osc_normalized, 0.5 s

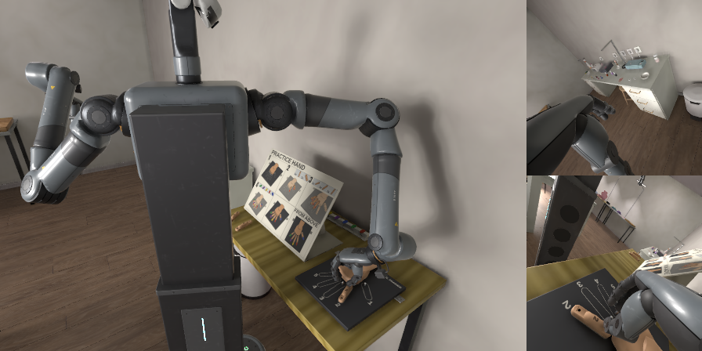R -64 -430 46, 6 7 -100, 70 70 10, 21, tips 17 29 123, 25 66 125, 6 66 124, -13 40 67. L 375 455 438, 0 0 -100, -100 0 0, 96, tips 17 13 122, 29 -106 123, 6 -107 125, -18 -107 121. Base. Camera -716 -105 716, 91 -9 -42, -10 -99 0

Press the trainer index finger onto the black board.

[0.003, 0.003, 0.076, 0.000, 0.000, 0.000, 0.07, 0.001, -0.008, 0.003, 0.000, 0.000, 0.000, 0.000, 0.000, 0.000, 0.000, 0.000, 0.000, -0.012, -0.027, 0.026, 0.005, -0.001, 0.000, -1.00, 0.000, 0.000, 0.000, 0.000, 0.000, 0.000, 0.000, 0.000, 0.000, 0.000, 0.000, 0.000, 0.000, 0.000, 0.000]
